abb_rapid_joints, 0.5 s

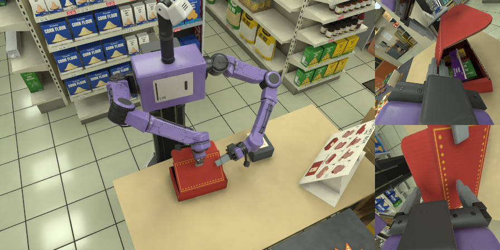R joints 115 9 59 89 -18 -88 -2, 417 15 1001, -32 2 -95, 95 -2 -32, 91. L joints 52 66 97 105 -1 -45 -146, 461 112 948, 15 -97 -19, -71 3 -71, 8. Torso joints 796. Base. Camera 1171 -248 2181, -61 18 -77, 30 95 -1
T_ROB_R: MoveAbsJ [114.9,9.1,59.1,89.0,-18.4,-87.7,-2.4], vmax, fine, tool0;
T_ROB_R: g_MoveTo 90.6;
T_ROB_L: MoveAbsJ [52.4,66.2,96.9,105.0,-0.6,-44.8,-146.5], vmax, fine, tool0;
T_ROB_L: g_MoveTo 8.4;
Set_torso [795.7];
Set_base [0.0,0.0,0.0];

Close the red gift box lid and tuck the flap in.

T_ROB_R: MoveAbsJ [120.1,7.0,55.0,100.3,-39.5,-69.0,4.5], vmax, fine, tool0;
T_ROB_R: g_MoveTo 76.7;
T_ROB_L: MoveAbsJ [51.7,66.0,97.3,104.5,0.4,-45.2,-147.1], vmax, fine, tool0;
T_ROB_L: g_MoveTo 6.9;
Set_base [-0.1,0.0,0.0];
